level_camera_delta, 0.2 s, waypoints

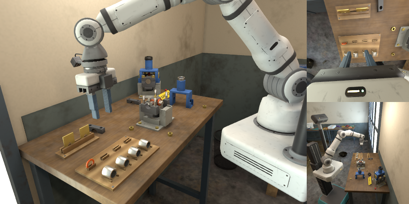R -156 248 579, 5 100 -2, 53 0 85, 42. Base. Camera 407, -1 36 93, 100 2 0

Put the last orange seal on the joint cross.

R469512461500500499500 B500500500
